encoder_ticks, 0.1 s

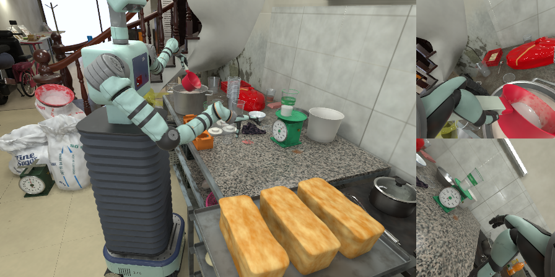R joints 41 12 -47 84 9 -62 60, 562 34 227, 45 6 -89, 82 37 44, 81, tips 13 -23 96, 18 101 97, 3 101 98. L joints -7 60 79 62 63 -100 36, 124 851 350, 22 -8 -97, -28 -96 2, 27, tips 13 -19 105, 17 -57 106, 4 -58 106. Torso joints 372. Base. Camera 431 -1016 731, -5 88 -47, 100 7 3
2518,2187,1513,3005,2151,1347,2736,81,13,-23,96,18,101,97,3,101,98,1969,2728,2946,2755,2765,916,2453,27,13,-19,105,17,-57,106,4,-58,106,372,0,0,2048

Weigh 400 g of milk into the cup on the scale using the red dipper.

2518,2187,1513,3005,2151,1348,2736,81,13,-23,97,18,101,96,3,101,98,1960,2743,2994,2723,2803,908,2437,12,16,-37,100,17,-43,102,4,-52,103,372,0,0,2048
